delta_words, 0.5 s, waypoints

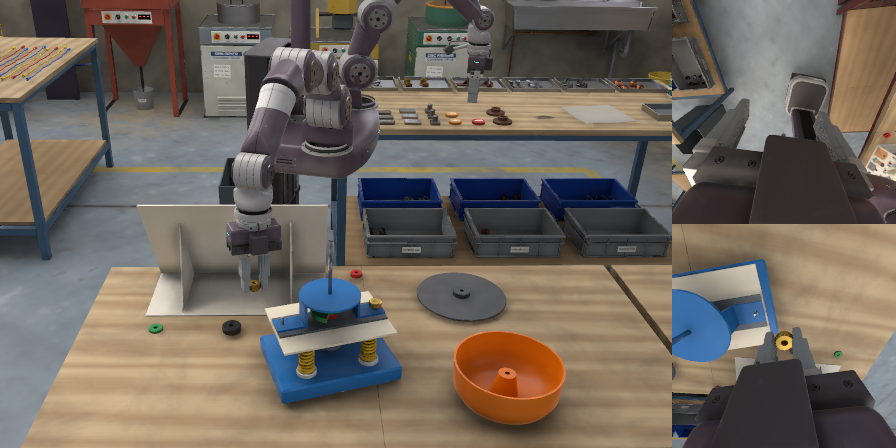R -146 699 1138, -2 100 -9, -94 -5 -35, 25. L 427 581 2058, 0 100 0, -22 0 -97, 94. Base. Camera 914, 1 45 89, 100 -2 0

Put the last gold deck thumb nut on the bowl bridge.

R right 36 down 16 near 5 tipaway 2 ccw 39 tipleft 3 close 25 L right 0 B500500500
